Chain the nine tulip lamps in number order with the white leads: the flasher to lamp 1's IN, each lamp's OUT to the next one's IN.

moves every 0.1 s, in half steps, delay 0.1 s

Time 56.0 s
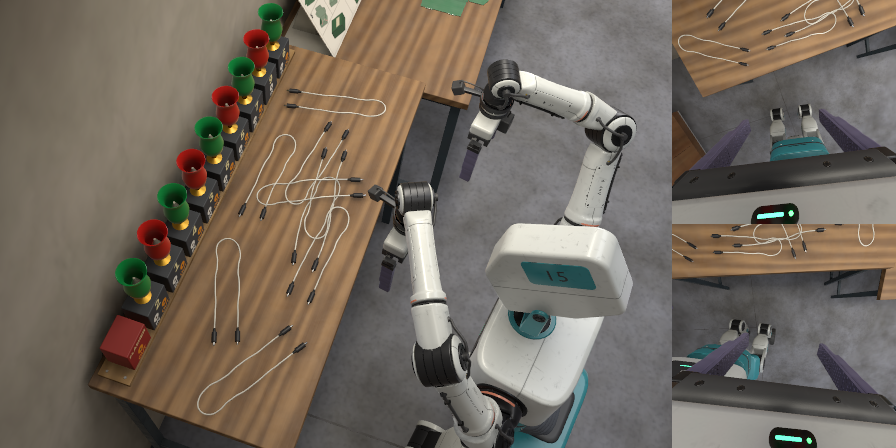C560 R590844498500600500550500587128e656813496 L542857435500600500550500587128e552808363

hold
R500494500 L500494500
R500480500e500482500 L500480500e500482500
R500464500e500464500 L500464500e500464500
R500456500e499456498 L500456500e500458500
R500454500e498458499 L500454500e501460502
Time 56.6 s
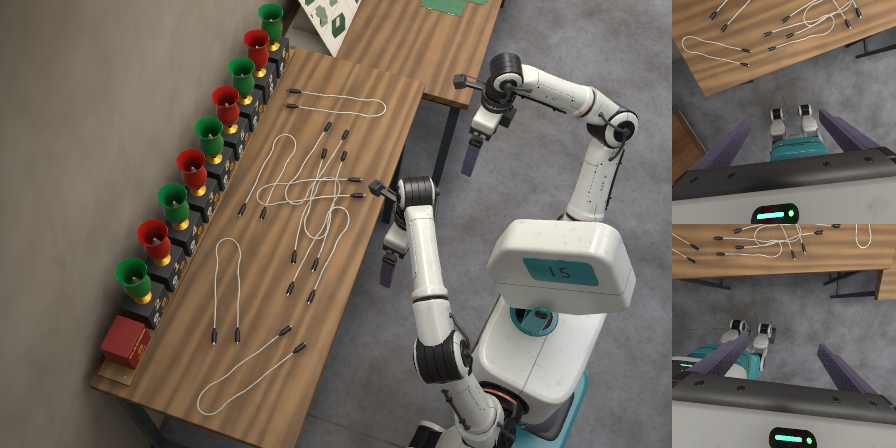C560 R590839499500600500550500587128e655809496 L542851435500600500550500587128e552805363

R500458500e500460500 L500458500e500460500
R500472500e505462503 L500472500e499460496
R500488500e505480505 L500488500e499476496
hold
hold
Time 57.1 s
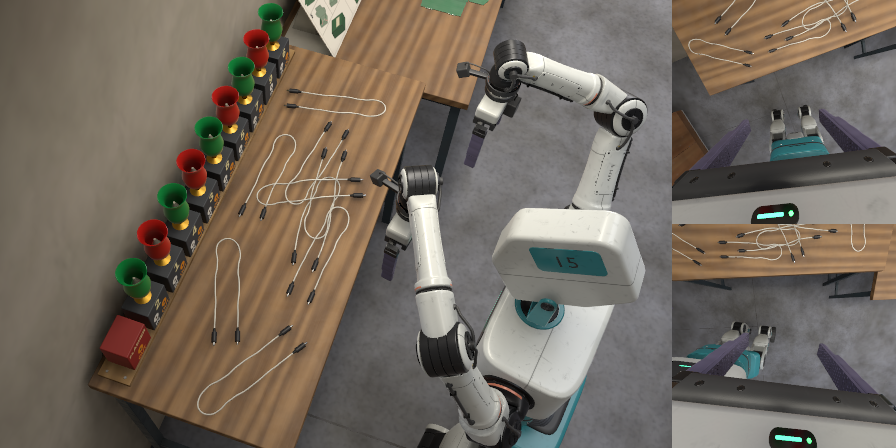C560 R590831498500600500550500587128e656799496 L543843435500600500550500587128e552794363

hold
hold
hold
B500500493
B500500482
B500500469
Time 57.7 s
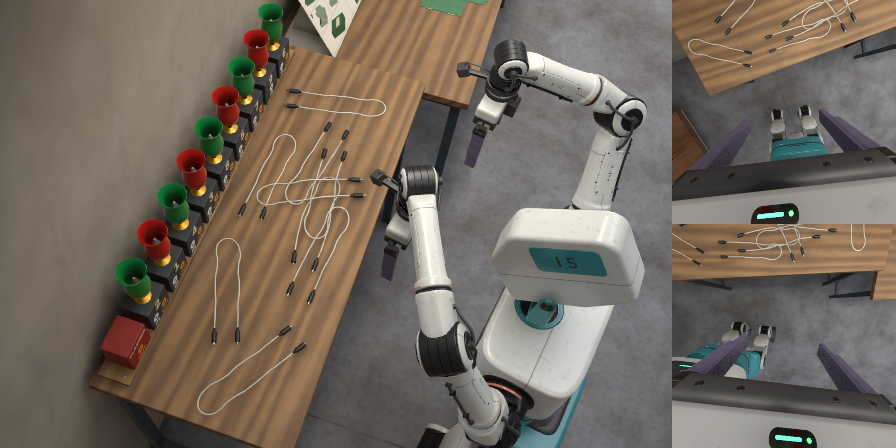C560 R591831499500600500551500586128e658799495 L543843436500600500551500586128e551795365

R502500501 L502500501 B500500458
B500500447
R502500499 B500500439
L501500502 B500500433
B500500429
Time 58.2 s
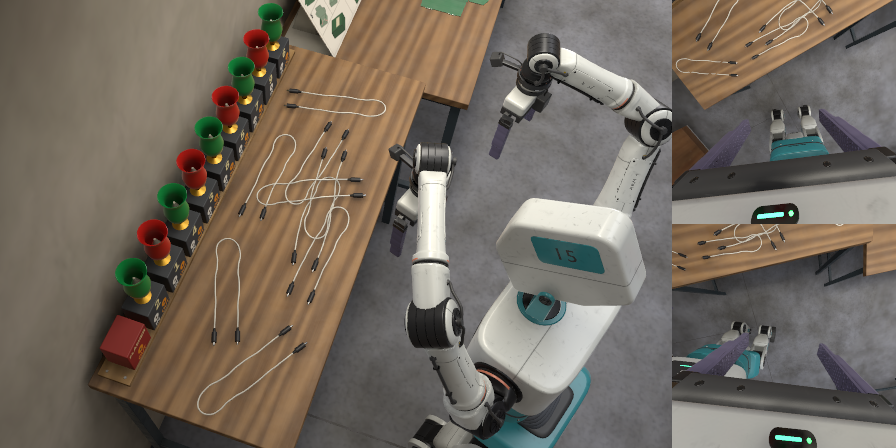C560 R609831503500600500565500576128e674799489 L551843450500600500565500576128e547795377

B500500427
R502500499 B500500427
B500500429
B500500434
B500500442
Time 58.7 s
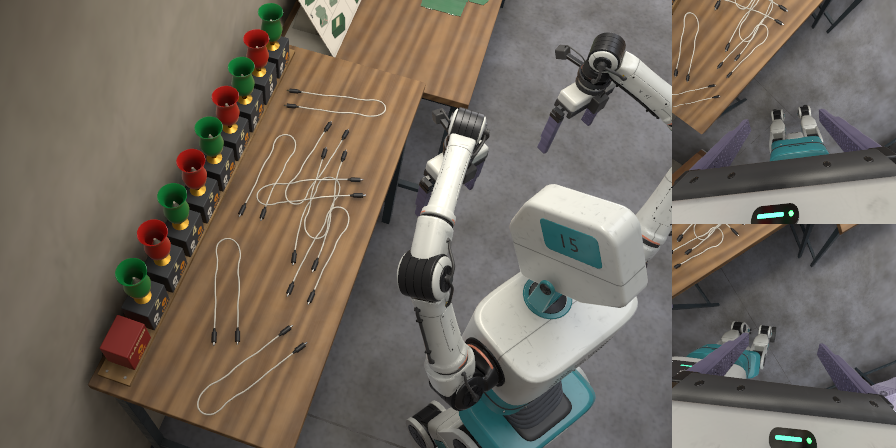C560 R640831504500600500583500555128e698799472 L570843469500600500583500555128e546795400

R498498501 B500500451
B500500461
R498500501 B500500472
B500500485
R496500501 L498500499 B502500496
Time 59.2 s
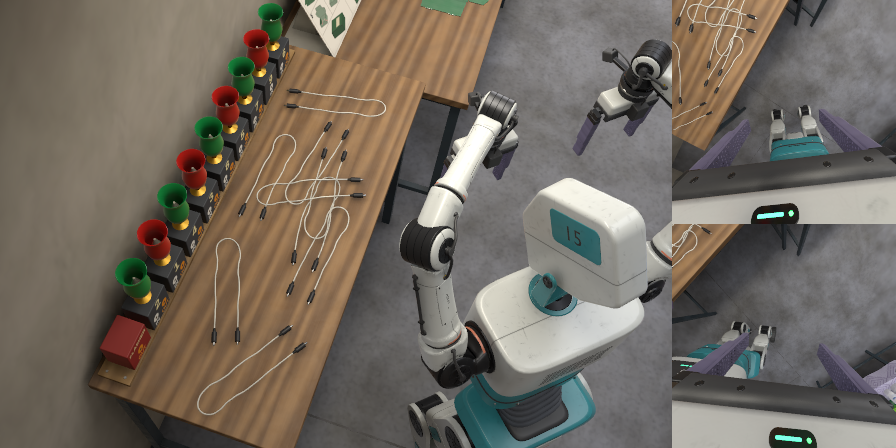C560 R659831500500600500592500539128e711799458 L584843478500600500592500539128e548795414

B509500501
R498500501 B519500501
B529500500
B539500500
B547500500
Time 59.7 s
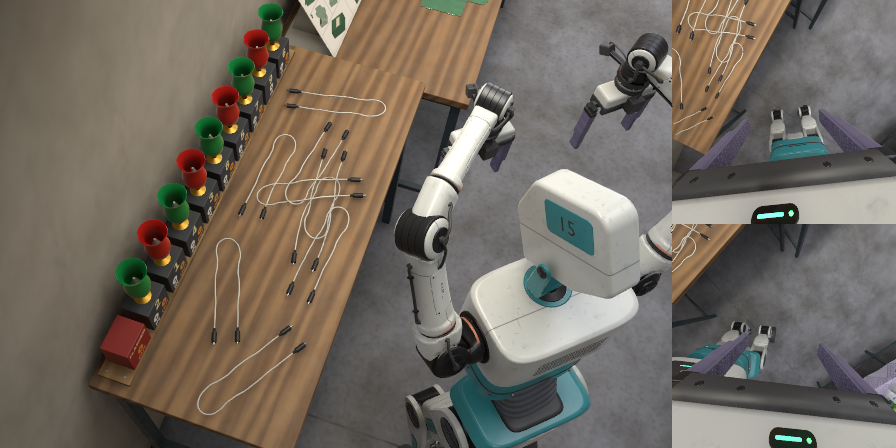C560 R657831506500600500592500539128e708799465 L581843484500600500592500539128e545795422

B554500500
B559500500
B563500500
B565500500
B565500500
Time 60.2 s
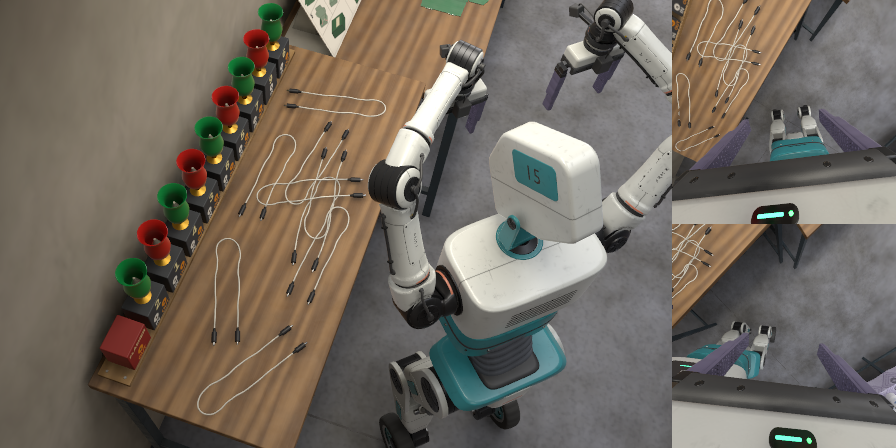C560 R645831535500600500592500539128e696799493 L569843513500600500592500539128e533795450

B564500500
B561500500
B556500500
B550500500
B542500500
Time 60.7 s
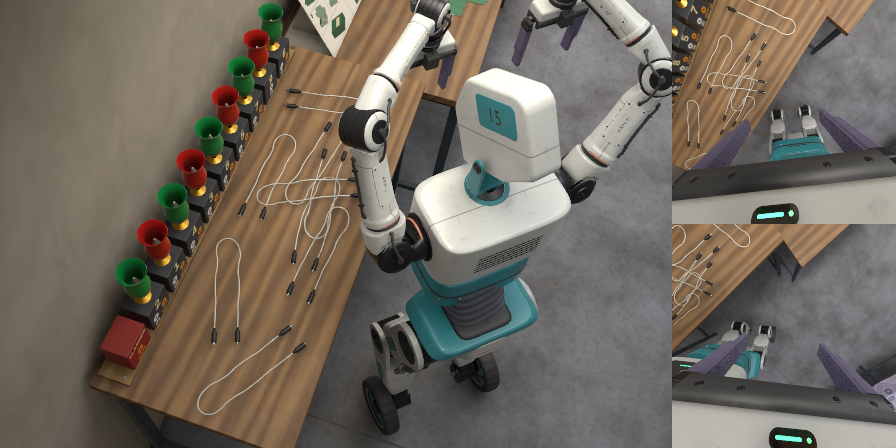C560 R630831570500600500592500539128e680799531 L554843548500600500592500539128e517795487

B533500500
B524500501
B514500501
hold
B500500506
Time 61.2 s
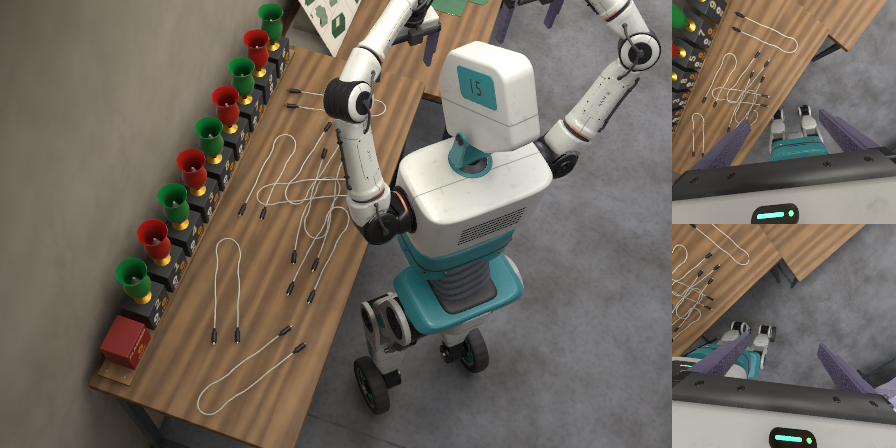C560 R624831584500600500592500539128e676799541 L548843561500600500592500539128e513795498

B500500517
B500500528
B500500538
R498500501 L498500499 B501500547
B501500555
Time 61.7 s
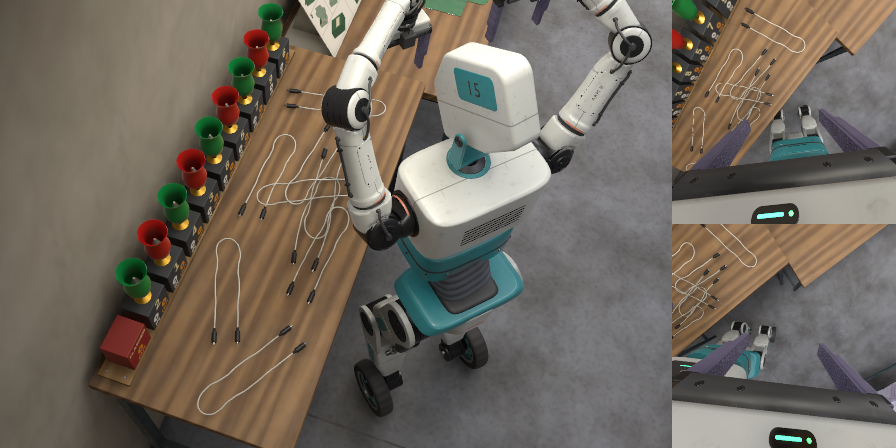C560 R616831585500600500589500546128e670799548 L542843557500600500589500546128e511795491

B500500561
R498500501 B500500567
B500500572
L499500498 B500500575
B500500576
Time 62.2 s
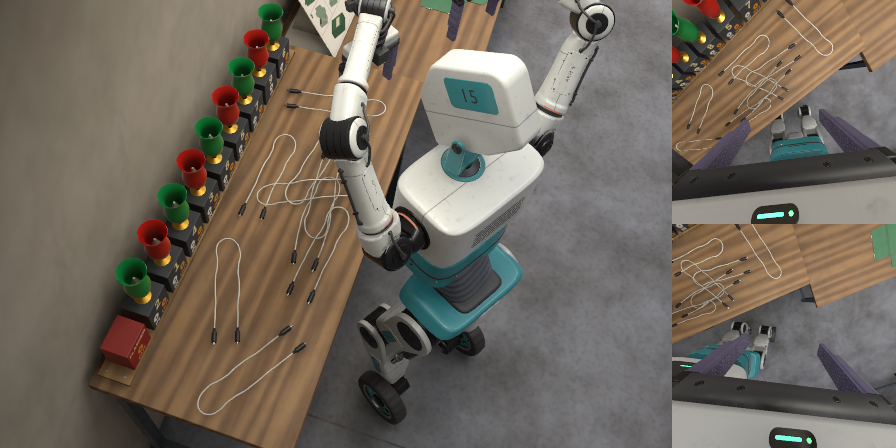C560 R589831588500600500575500567128e650799565 L524843543500600500575500567128e510795471

R499500498 B500500577
B500500576
B500500573
B500500568
B500500562
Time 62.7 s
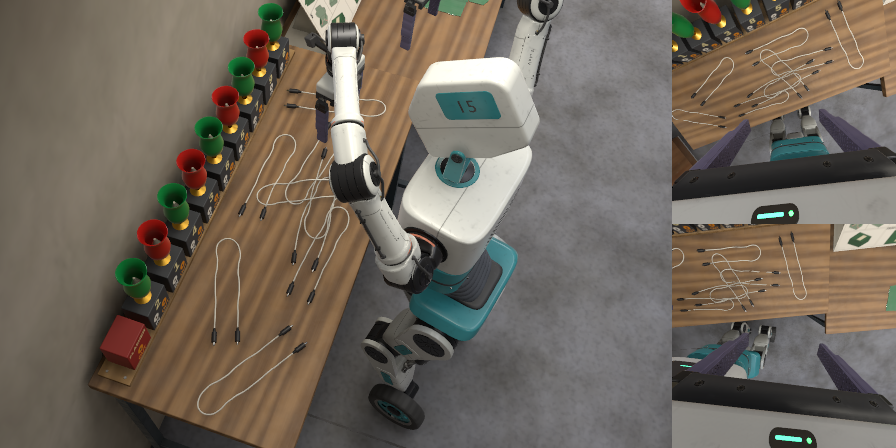C560 R556831582500600500552500586128e622799578 L508843520500600500552500586128e516795448

B500500556
B500500548
R501500502 B500500539
L501500502 B500500530
R502500501 B500500520
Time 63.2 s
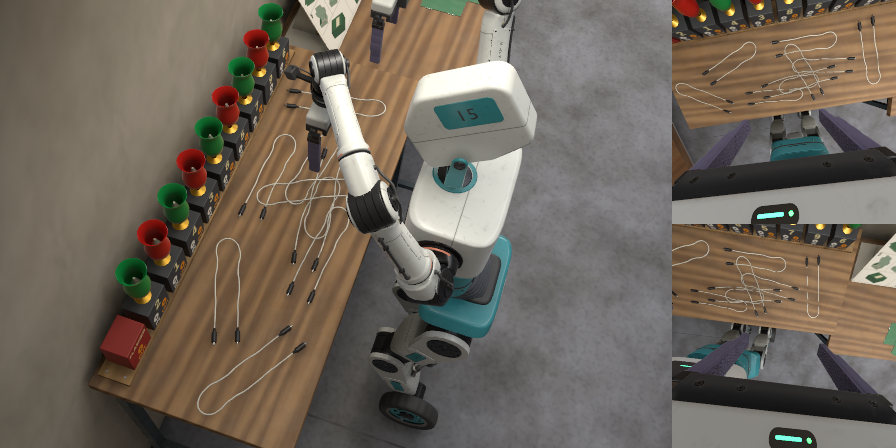C560 R536831573500600500533500594128e601799583 L501843502500600500533500594128e524795433

L501500502 B500500509
R502500501
hold
hold
L500500500
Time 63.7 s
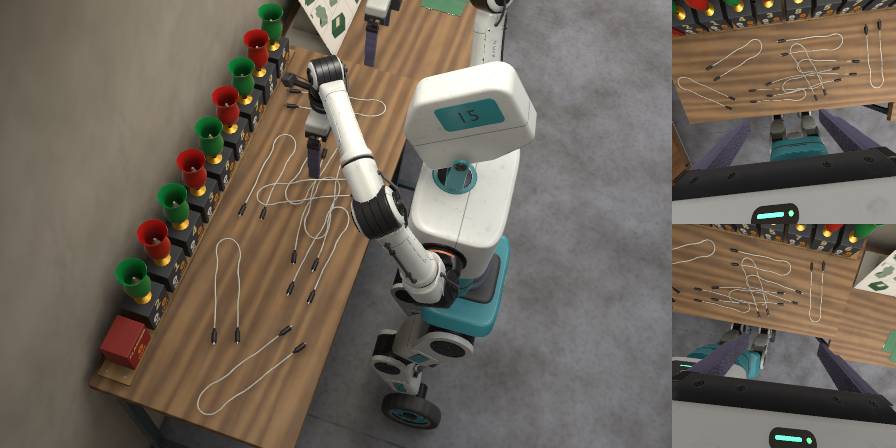C560 R533831571500600500530500595128e598799583 L501843499500600500530500595128e525795431

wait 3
L502500501502498499500
L506502507505496495500
L512504513508494492500
L515506519511490489500
L523504523516486483500
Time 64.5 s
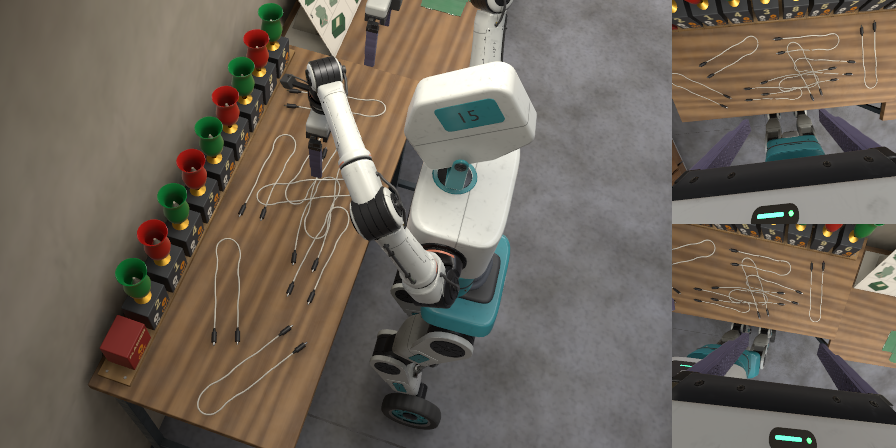C560 R533831571500600500530500595128e598799583 L502844501504600505526494596128e524795429

L529502529521482478500
L534498534521478471500
L539492537523474465500
L545482542524470460500
L547470541525466454500
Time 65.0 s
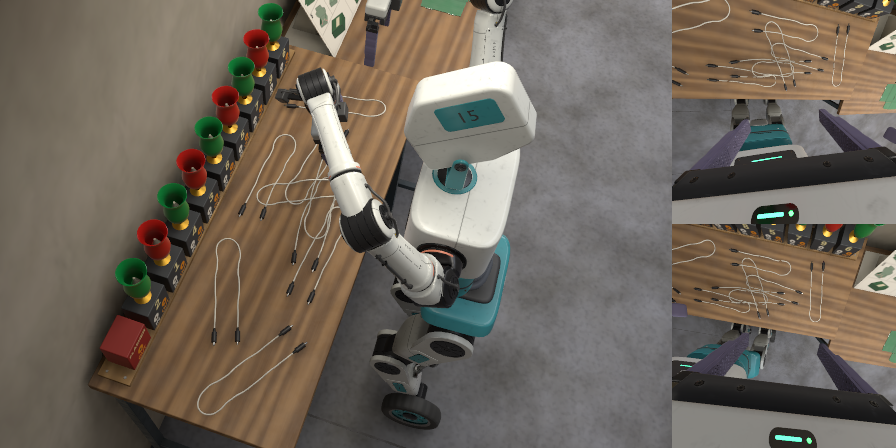C560 R533831571500600500530500595128e598799583 L511843509524594525504474596128e519798424

L547458541524462446500
L544442540522458436500
L537428536519456426500e465536454
L527414530515456419500e464540452
L510400522511456410500e470540450
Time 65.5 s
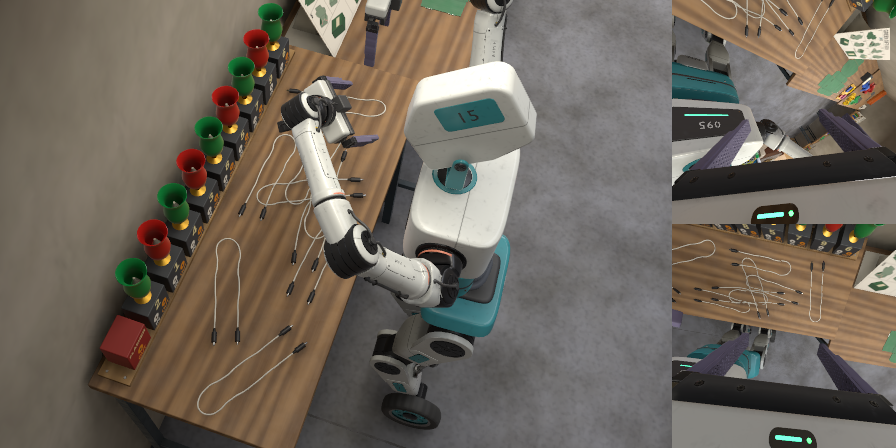C560 R533831571500600500530500595128e598799583 L523830520553562557450468581128e512805413

L493392512507458403500e473544447
L473388501504460393500
L449390489500464386500
L425400477496470379500
L404414468496478372500e486560442
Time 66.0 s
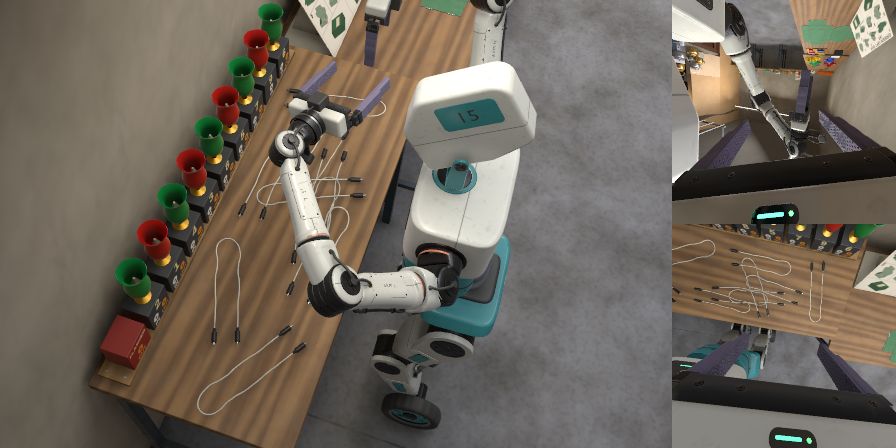C560 R533831571500600500530500595128e598799583 L518800523556502583422535551128e506816398

L387434458495482367500e490564441
L375462451494488363500e498562440
L367496447495492362500e505558443
L366532450495496362500e510556447
L369566455495496362500e514552453
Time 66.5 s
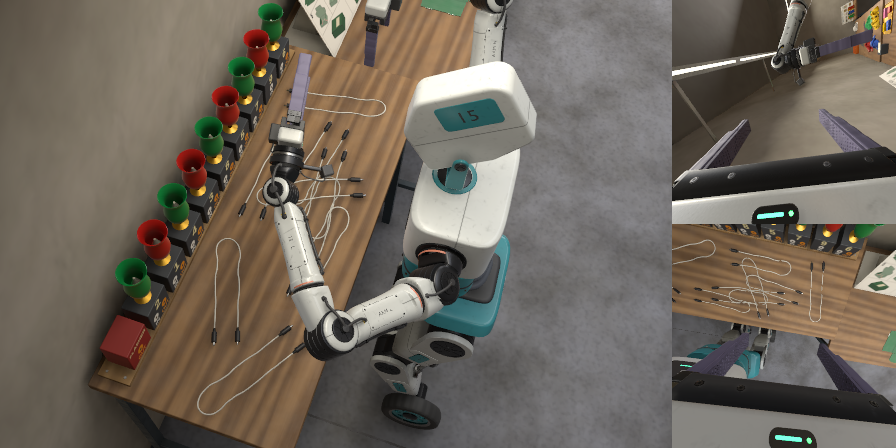C560 R533831571500600500530500595128e598799583 L486786511511460591510592539128e504832381

L379598459494494365500e516546458
L390630462493492369500e517540464
L403656464491486376500e513532473
L418674466487478383500e510522483
L433682460485470392500e506516490
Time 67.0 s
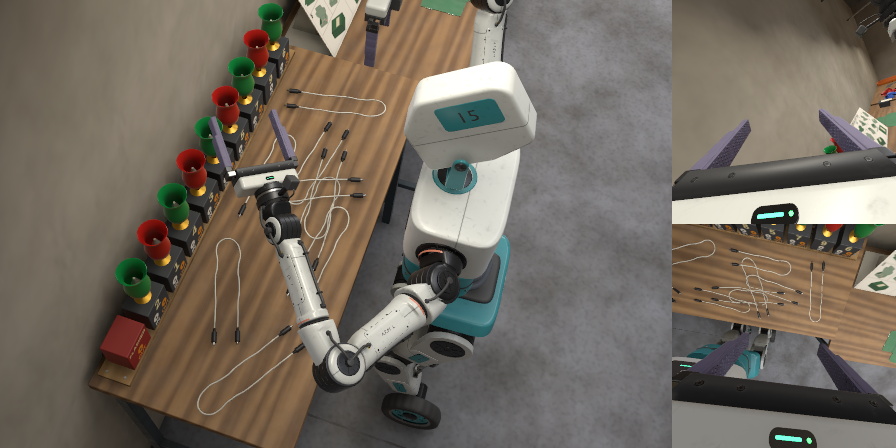C560 R533831571500600500530500595128e598799583 L452821498459491591590510542128e509846370

L447682450482464403500e503510495
L461678440480460412500
L472668429479454423500
L482654418477450432500
L492640409477448438500
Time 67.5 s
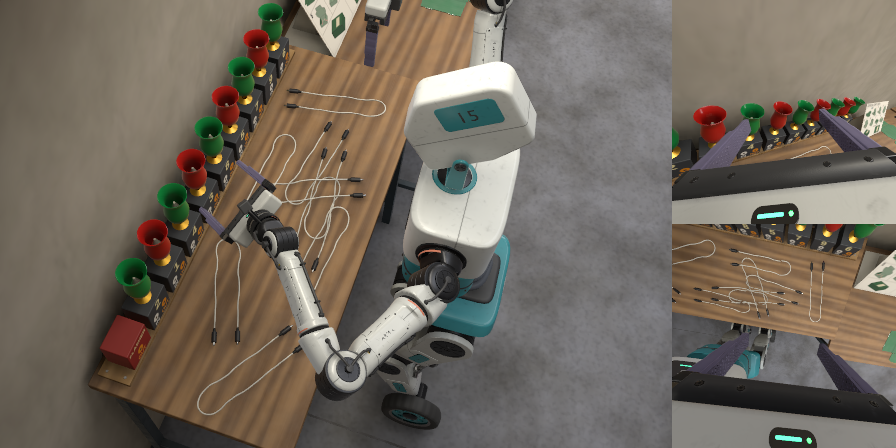C560 R533831571500600500530500595128e598799583 L441866484444544571555456571128e509848369

L501626404477446446500
L508610400477446454500
L516594400477446461500
L523576401476446467500
L526562406478448471500
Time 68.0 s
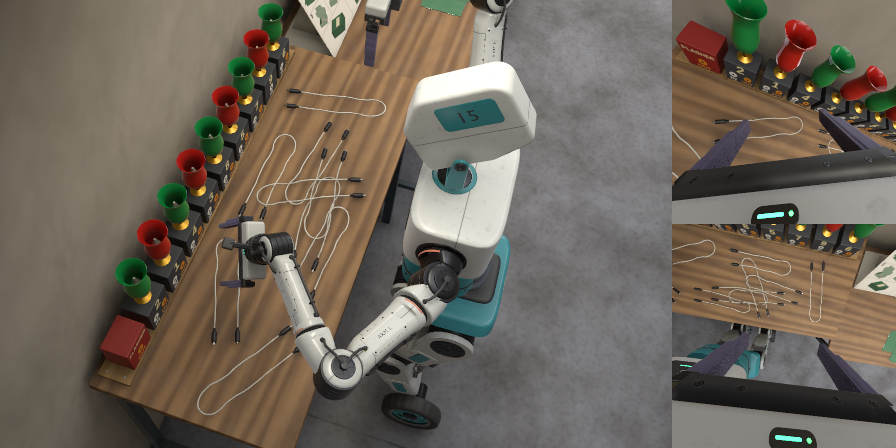C560 R533831571500600500530500595128e598799583 L442899457450581529489461591128e508849370

L528550412477452477500
L529540417479456483500
L529528424480460487500
L527520432480466489500
L523516442483470490500
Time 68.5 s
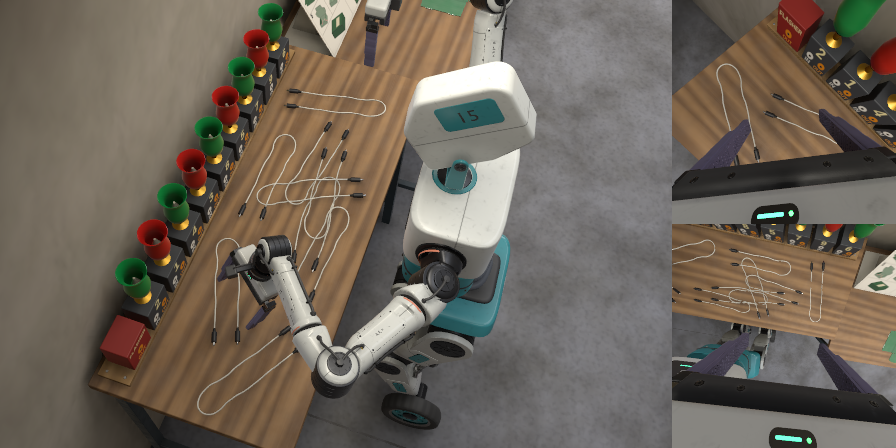C560 R533831571500600500530500595128e598799583 L450913431464593488441487579128e506850371

L520510453486474494500
L519506462489480497500
L514504469489484499500
L511502478491488498500
L506500490495494497500
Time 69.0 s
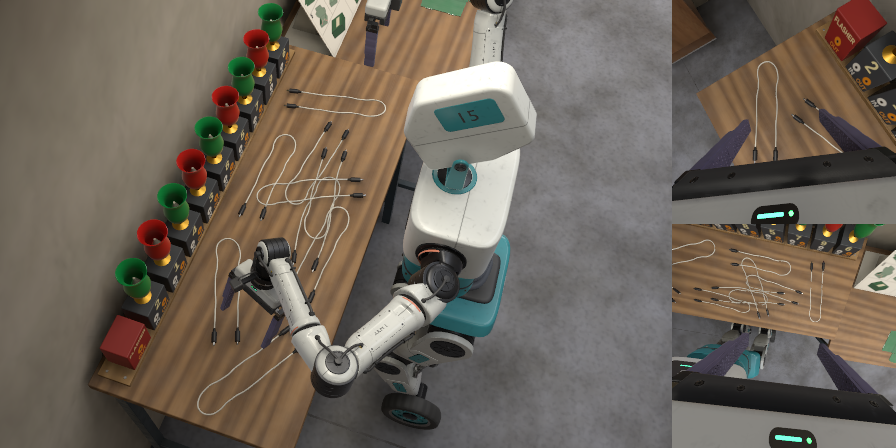C560 R533831571500600500530500595128e598799583 L455915420472592472426498567128e506850371

hold
L499500498
hold
L500500500
L499502502500498500460
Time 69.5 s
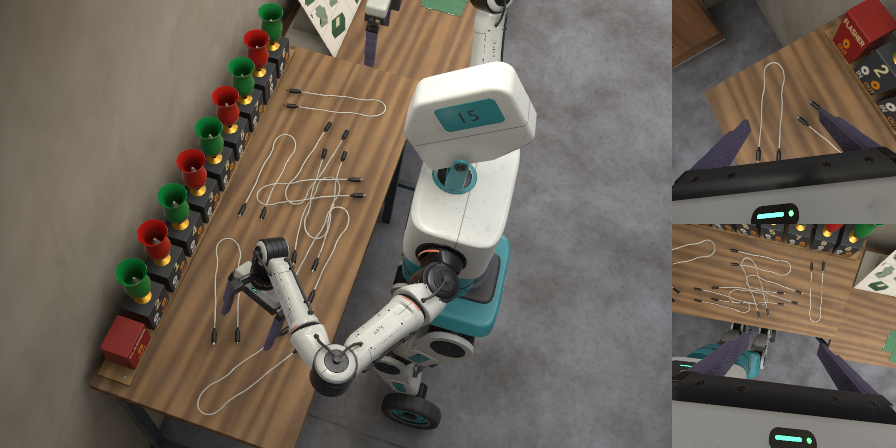C560 R533831571500600500530500595128e598799583 L455915419474591469424500565128e506850372

L485508506501484502460
L466516511499468502460
L445528519497452503500
L430540525495442504460
L428550526495442504460e440514606
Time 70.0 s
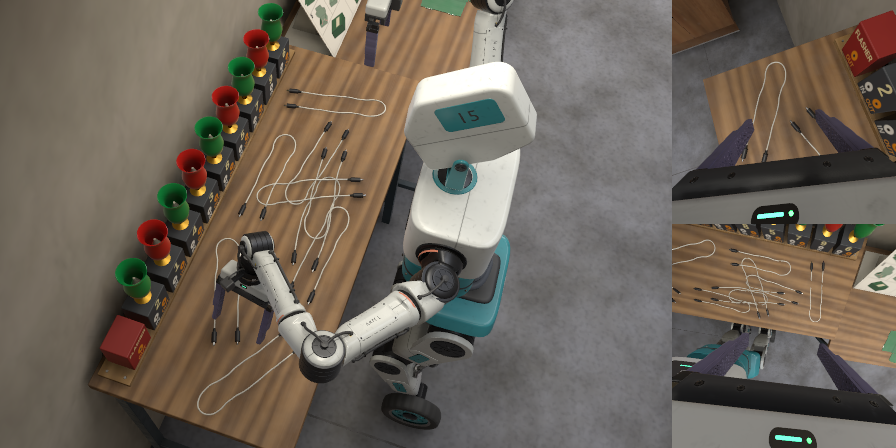C560 R533831571500600500530500595128e598799583 L448919421481591462411500545105e498850381

L432554525495446504460
L447552519495456504460
L466548511497468503500
L481534505499482502500
L492516502
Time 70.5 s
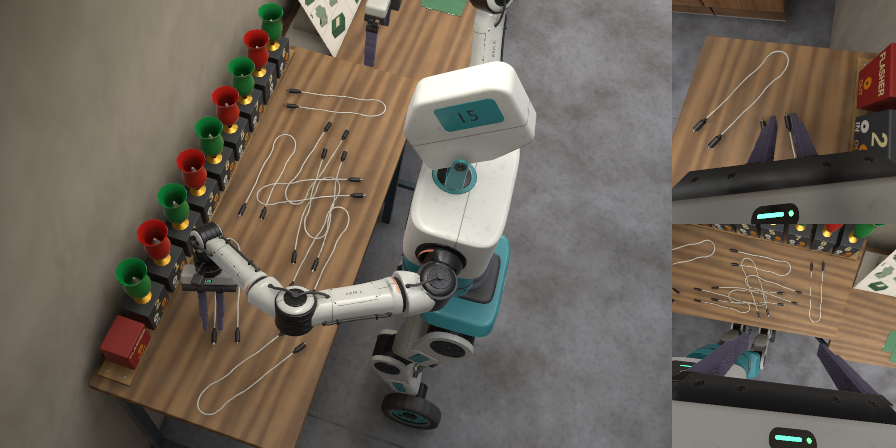C560 R533831571500600500530500595128e598799583 L433933427501588453400500500026e486858408

hold
hold
hold
L501530496
L502556493500498500500
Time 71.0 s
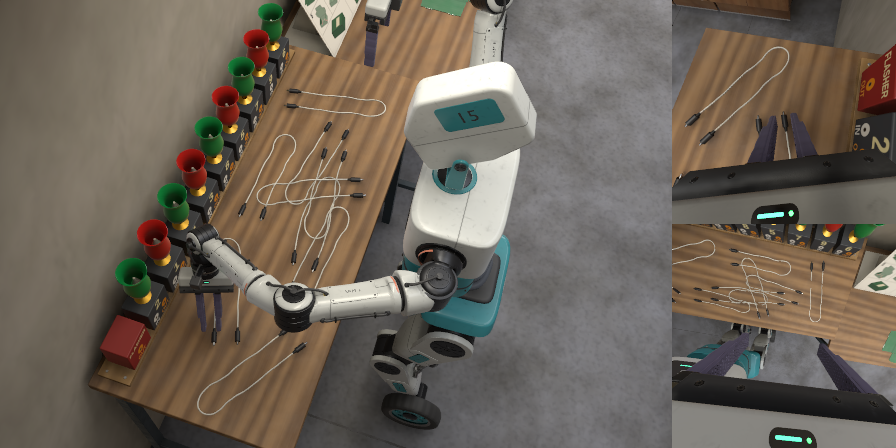C560 R533831571500600500530500595128e598799583 L432936427501588453400499497026e485860409

L502556493
L500542500
L501524502
L500512500502500499474
hold
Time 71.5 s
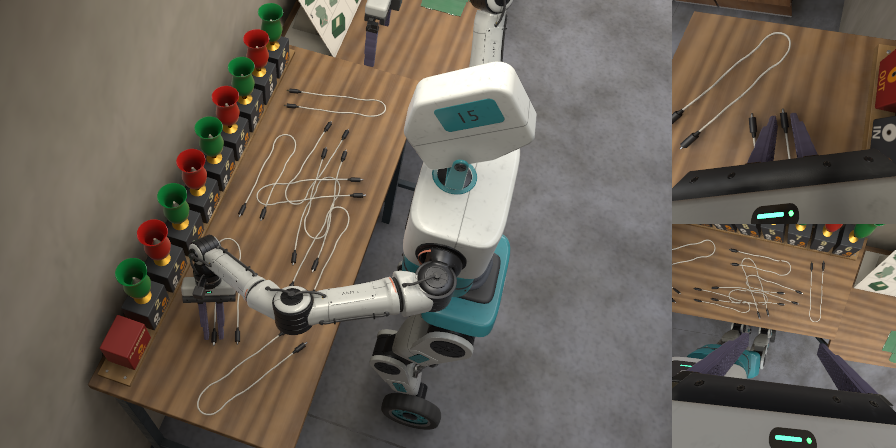C560 R533831571500600500530500595128e598799583 L432947426502588453400500496026e485865410

L500500500500500500500
hold
hold
hold
L500496500
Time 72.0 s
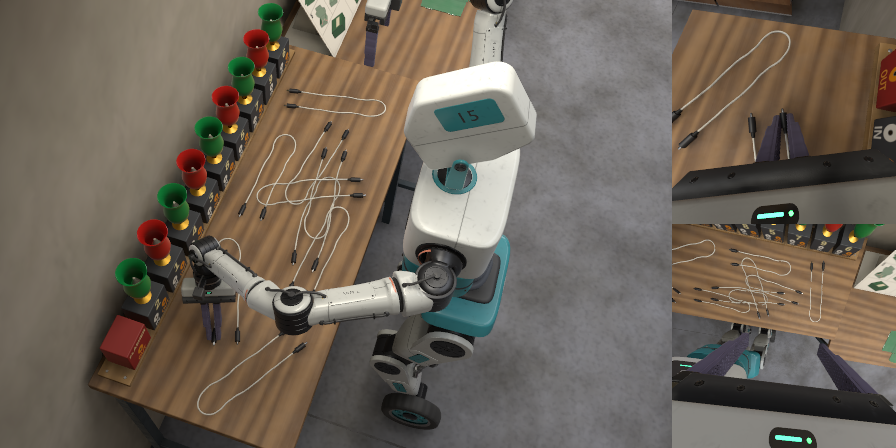C560 R533831571500600500530500595128e598799583 L432948426502588453400500496012e485866410

L498478499500504500500
L495456497500512500500e505468486
L489440491500534500500
L481434484500554500500
L473446478499564498500
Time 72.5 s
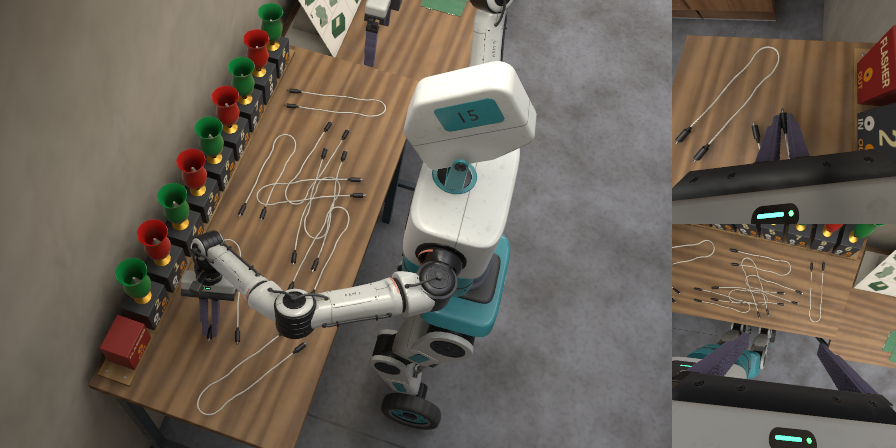C560 R533831571500600500530500595128e598799583 L430937425492588454401499515012e486860406

L471462477499566498500
L469476477500566500500e527482439
L467484478500566500500e531484440
L465492477500566500500
L465496477500566500500
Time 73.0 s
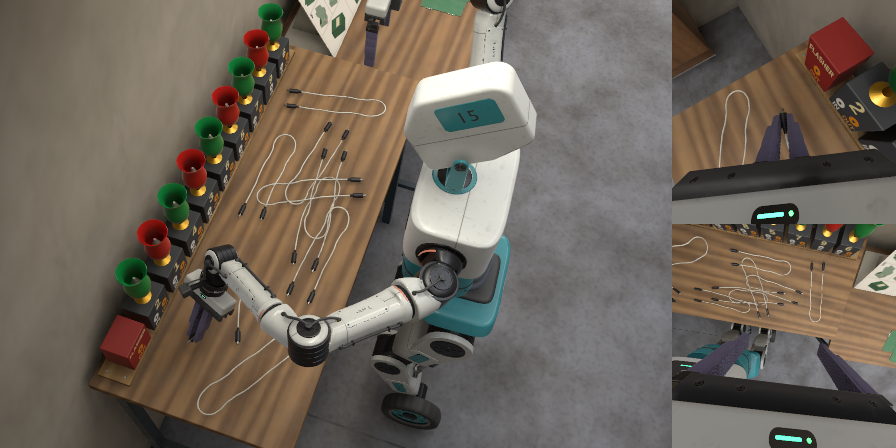C560 R533831571500600500530500595128e598799583 L421928418464588470435500576012e495853385

L463500477500566500500
L461504480500568500500
L457510481500568500500
L456514483500566500500e515510479
L453518486501564502500
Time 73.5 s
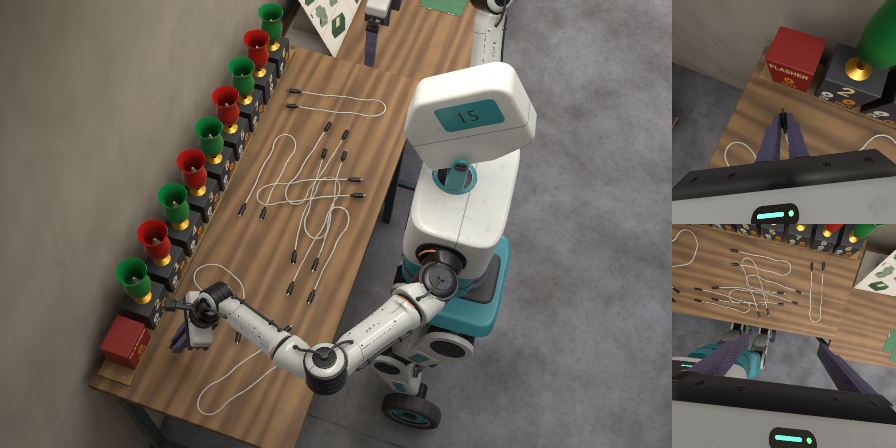C560 R533831571500600500530500595128e598799583 L410930413454589494487500599012e502856375

L449520489501562502500
L451522495498550501500
L455522504498534501500
L471516506499518502500
L488508503
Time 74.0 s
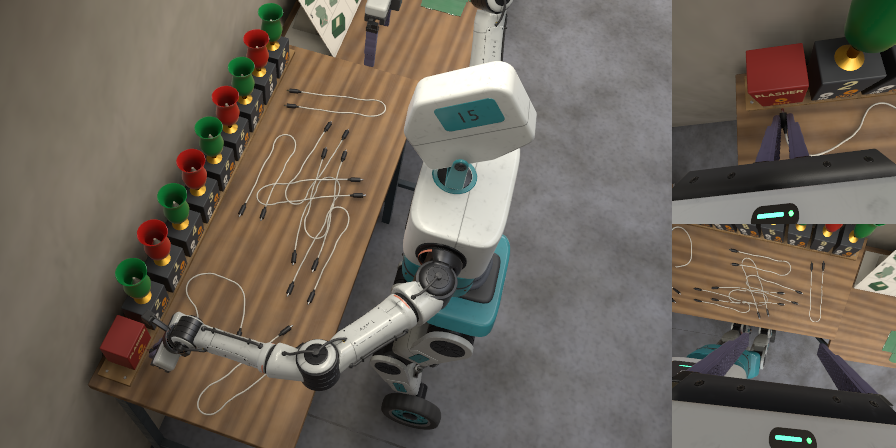C560 R533831571500600500530500595128e598799583 L398936411456588516532499595012e499862379

hold
hold
hold
L494502502499502498500
L486504504
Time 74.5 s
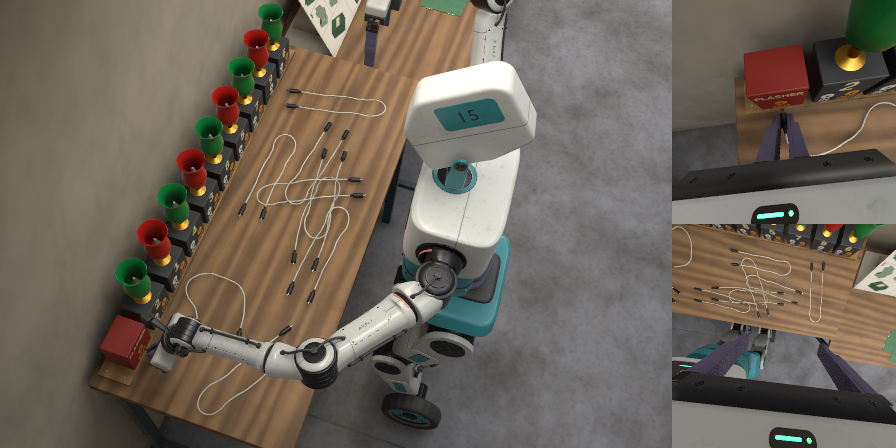C560 R533831571500600500530500595128e598799583 L397936412455588516533500594012e498862380

L483504505
L483502507
L483500505
L479498508
L475498509
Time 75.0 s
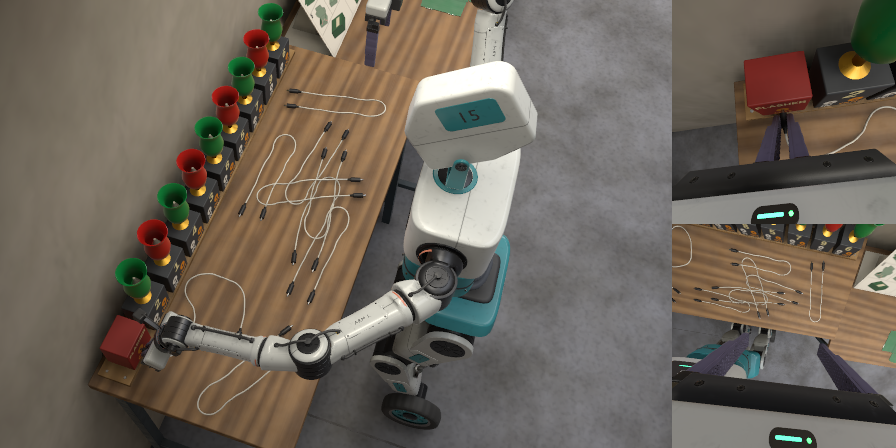C560 R533831571500600500530500596128e598799583 L393937412457589516534500594012e494864385

L474500511
L474500511
hold
L493498504
L504498499
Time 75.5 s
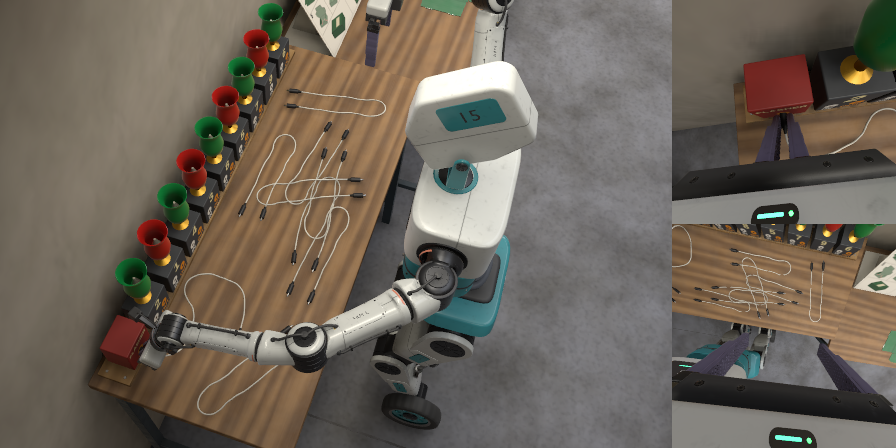C560 R533831571500600500530500595128e598799583 L392937413458590515533500594012e492865389

L506498500
hold
hold
hold
L504498501499502498514
hold
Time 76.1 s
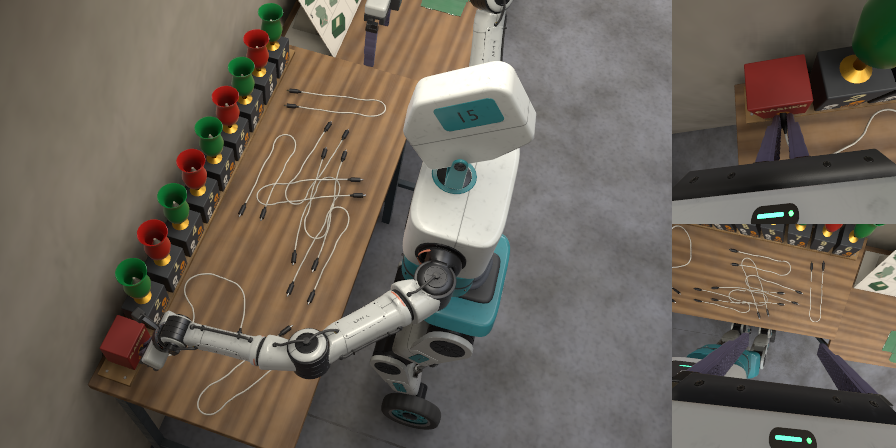C560 R532831571500600500530500595128e598799583 L392937413456588516533500594012e494864386

hold
hold
L510492497500498500500
L524476496500492500500e519474472
L542462495500480500500e530462457
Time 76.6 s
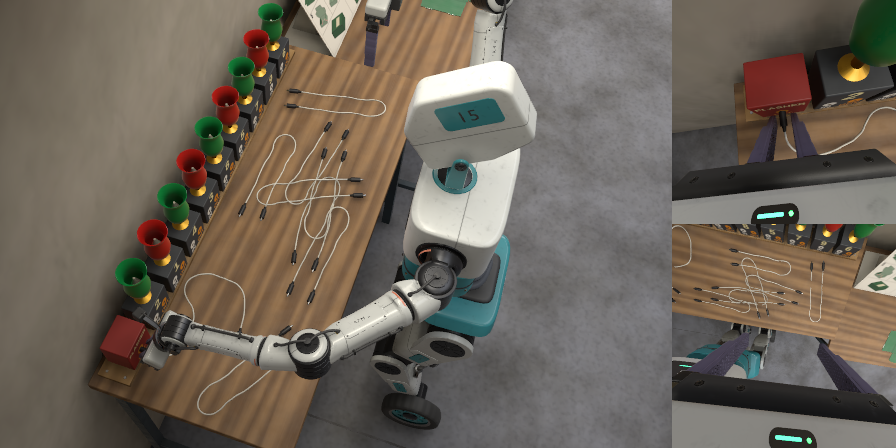C560 R533831571500600500530500595128e598799583 L394935413456589515532500595026e496862383

L562456500500464500500
L574462507499448498500
L578470514499438498500
L580478520500432500500
L579486522500430500500e493480512
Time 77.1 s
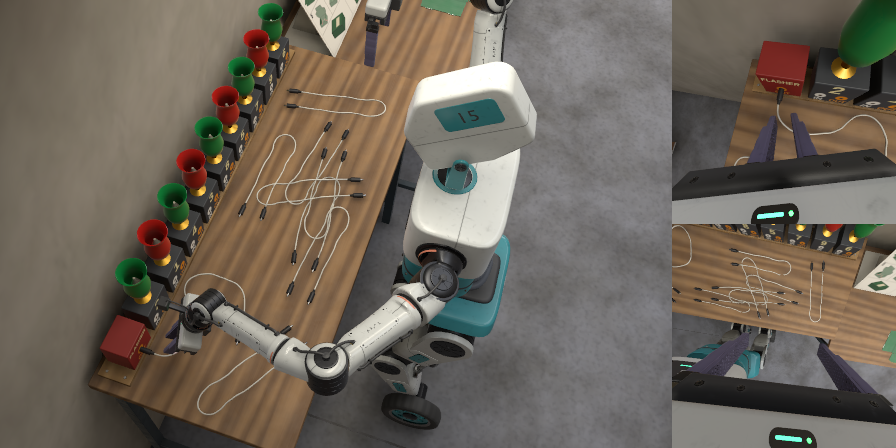C560 R533831571500600500530500595128e598799583 L410926414454589497495500600026e503854374

L575494523501430498500e481478528
L573502526499430498500e472482541
L571508526499430498500e468488548
L569512527499430498500
L566520528499430498500
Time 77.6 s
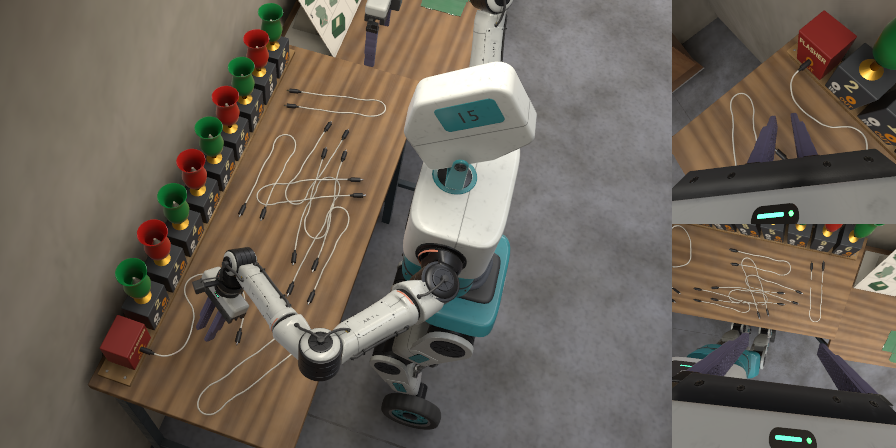C560 R533831571500600500530500595128e598799583 L431924420464588469434500575026e498850381

L561528527502430499500
L554536523502436499500
L537538515500452500500e481514536
L521534509500470500500
L507520504500486500500
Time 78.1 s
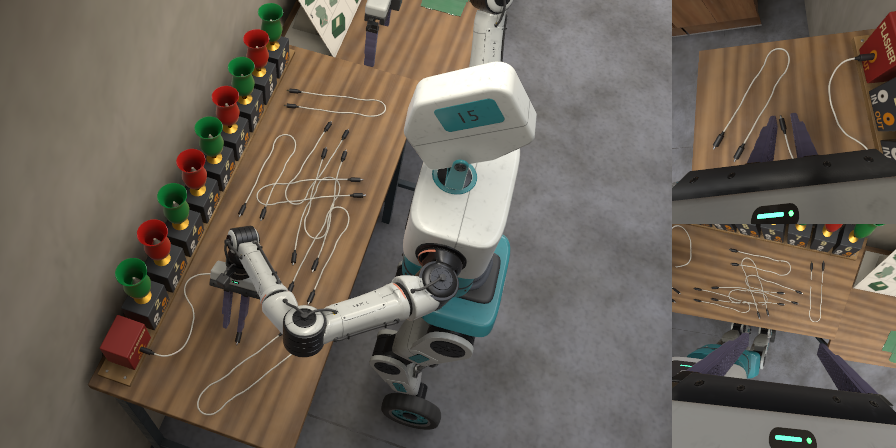C560 R533831571500600500530500595128e598799583 L447932427488588455403500525026e491853394

L502508501
hold
hold
hold
L499528496500498500500
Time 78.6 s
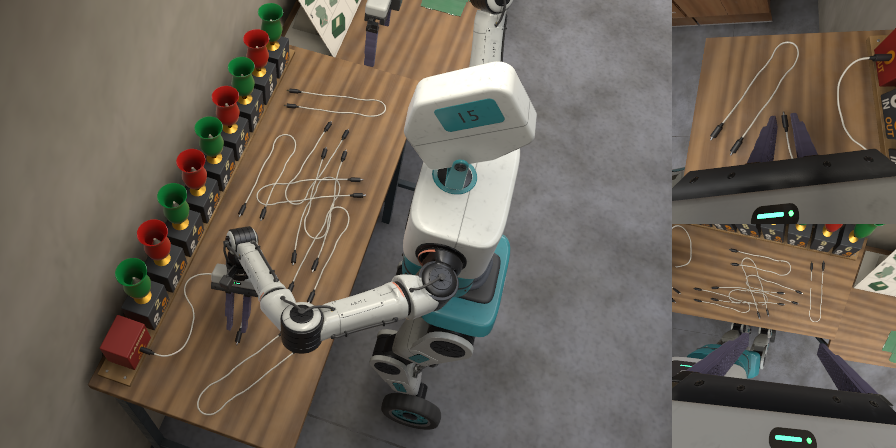C560 R533831571500600500530500595128e598799583 L448935427491588454402500519026e490854396

L500556494
L501556496500498500500
L500540500
L500524500
L500512500500500500474
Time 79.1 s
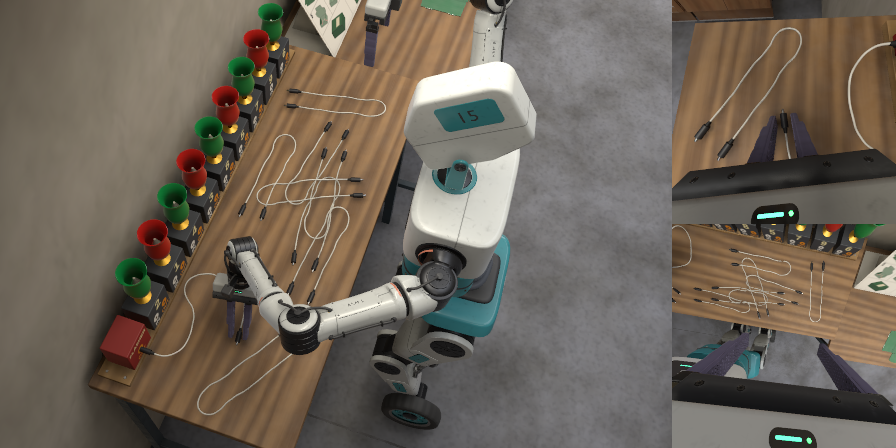C560 R533831571500600500530500595128e598799583 L448947426492588454401500517026e489859397

L500504500
hold
hold
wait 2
L500496500
L500474500500504500500
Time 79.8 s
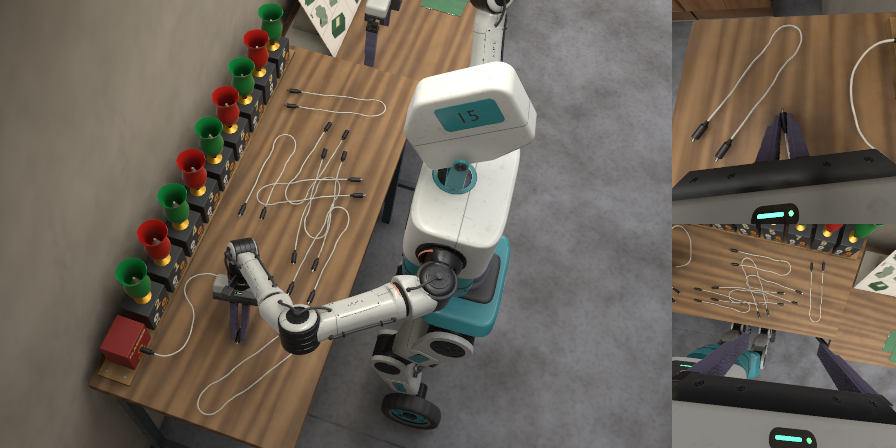C560 R533831571500600500530500595128e598799583 L448948426492588454401500517013e489860397

L497450505500510500500e506472490
L490428515502530499500e509458487
L482418526500550500500e514454482
L475432532500564500500e514464482
L469454540499570498500e512478482
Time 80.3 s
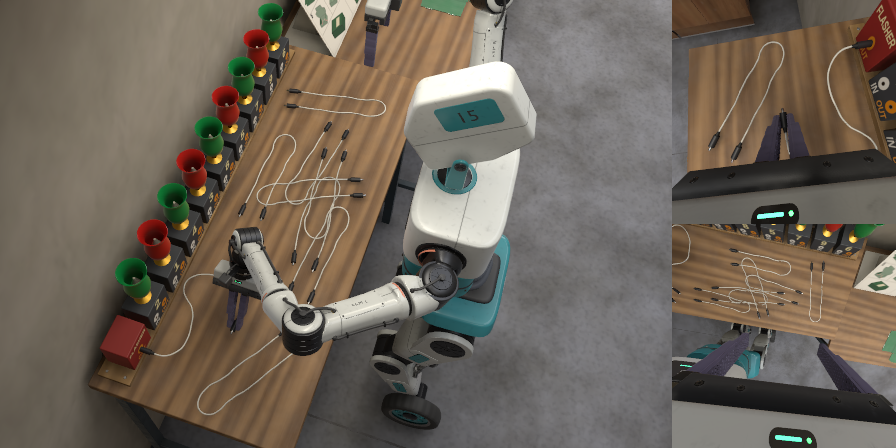C560 R533831571500600500530500595128e598799583 L446933430482589458408500539013e491852394

L464474543500572500500e510490483
L463486545500572500500e510494483
L461496548500572500500e510496483
L459506547500572500500
L455512548500574500500
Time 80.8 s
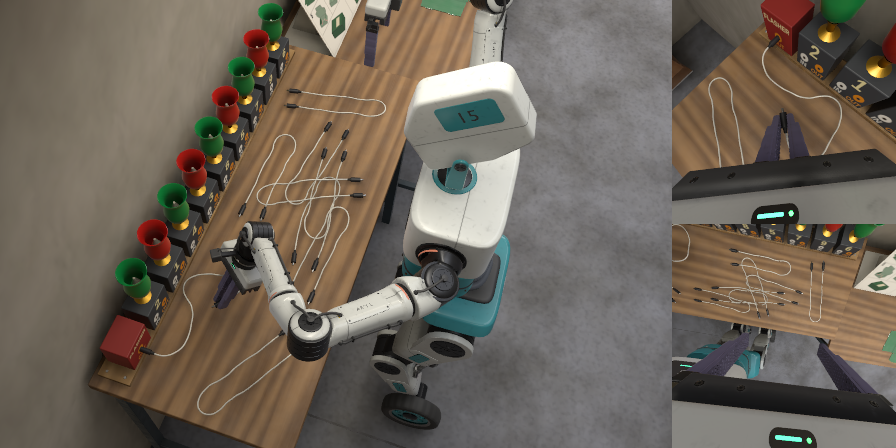C560 R533831571500600500530500595128e598799583 L436926442459589478454500589013e494848389

L449520549500574500500
L441530549502572501500e496518501
L435536549502568501500
L440534537501548502500
L453528525501526502500
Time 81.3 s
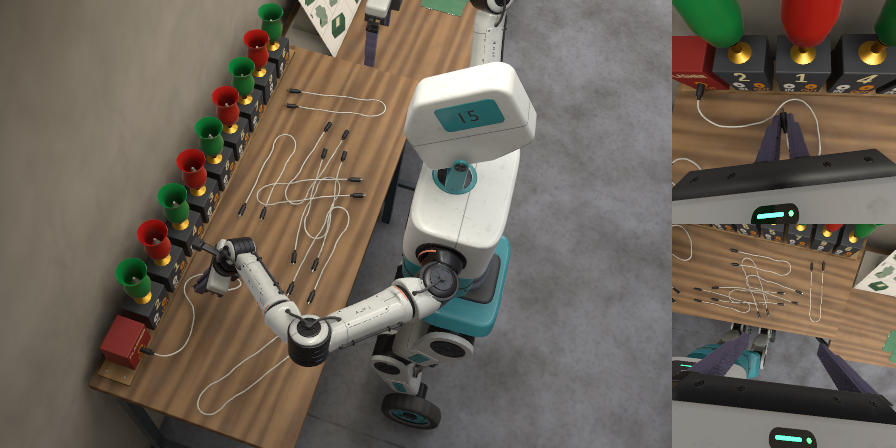C560 R533831571500600500530500595128e598799583 L419933456455589512526500597013e492855391

L475516513500512500500
L491506505
hold
hold
hold
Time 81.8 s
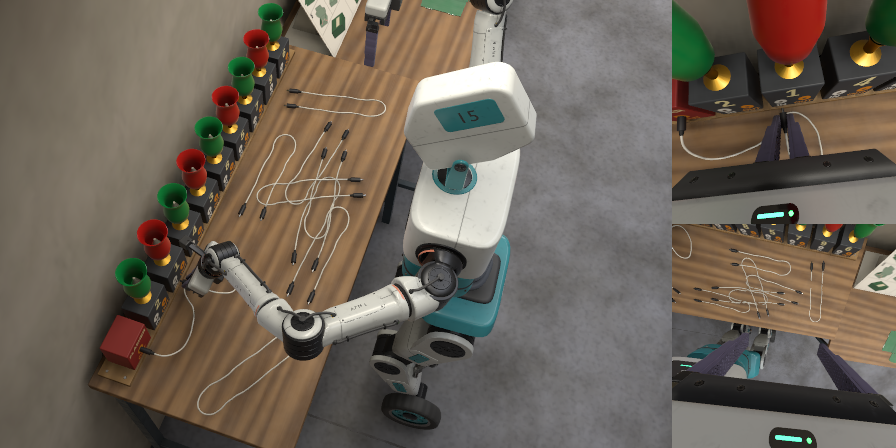C560 R533831571500600500530500595128e598799583 L414936459456589516533500594013e491857393

L490504503
L483506505
L481504505
L483500505
L483498507
